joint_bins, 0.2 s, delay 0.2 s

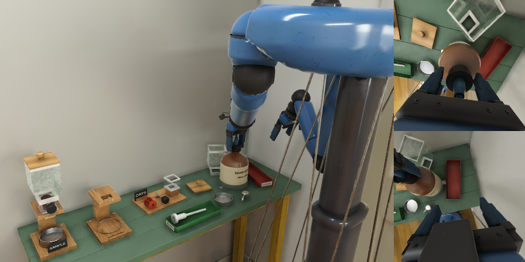R joints 28 -10 139 8 -105 -20, 390 -349 277, 41 -8 -91, -8 -100 5, 94. L joints -42 48 43 0 -91 -136, 533 -196 202, 0 0 -100, 3 -100 0, 72. Torso joints 808. Base. Camera -544 894 841, 74 -58 -35, -61 -79 3

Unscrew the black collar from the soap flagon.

128 128 128 128 128 128 255 128 129 126 128 129 75 195 128 128 128 128
